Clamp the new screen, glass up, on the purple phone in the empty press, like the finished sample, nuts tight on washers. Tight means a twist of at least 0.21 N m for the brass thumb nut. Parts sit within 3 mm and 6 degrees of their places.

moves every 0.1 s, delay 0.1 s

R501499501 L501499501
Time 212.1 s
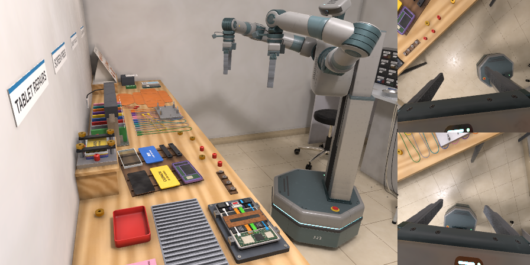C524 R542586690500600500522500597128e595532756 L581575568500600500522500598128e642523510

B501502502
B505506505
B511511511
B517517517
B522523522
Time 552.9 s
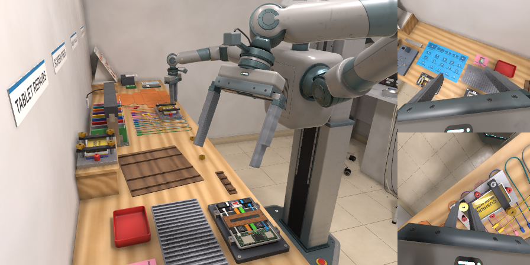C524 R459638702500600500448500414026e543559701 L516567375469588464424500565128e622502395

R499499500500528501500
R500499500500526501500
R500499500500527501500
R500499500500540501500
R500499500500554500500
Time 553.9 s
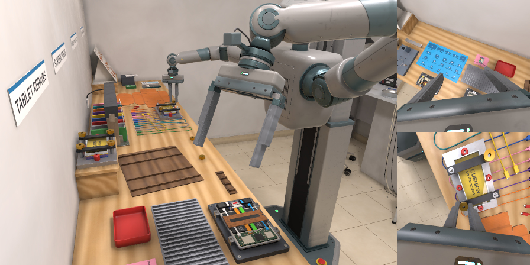C524 R459638702500600500401500517026e543558701 L516567375469588464424500565128e622502395

R500499500500573500500
R501499500500565500500
R501499500500553500510
R501499500500536500500
R501499500500521500500
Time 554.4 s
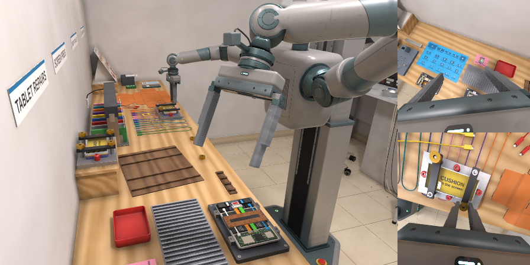C524 R459638702500600500459500591036e543558701 L516567375469588464424500565128e622502395

hold
hold
hold
hold
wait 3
R501499500500488500500
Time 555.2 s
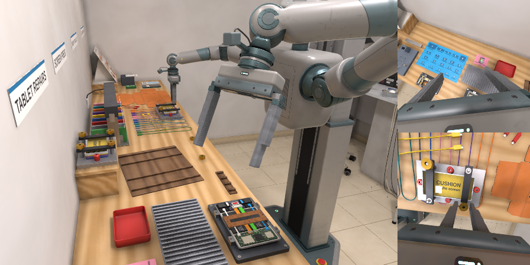C524 R459638702500600500471500596036e543558701 L516567375469588464424500565128e622502395

R501499500500474500500
R501499500500455500500
R501499499500441500500
R501498499500432500500
R501498499500428501500
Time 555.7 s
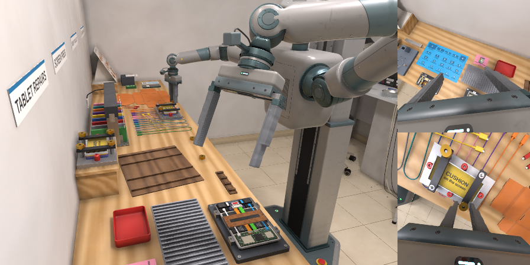C524 R459639702500600500430500571036e543558701 L516567375469588464424500565128e622502395

R501498500500426501500
R501499500500425501500
R501499500501425500500
R500499500501425500500
R500499499500425500500
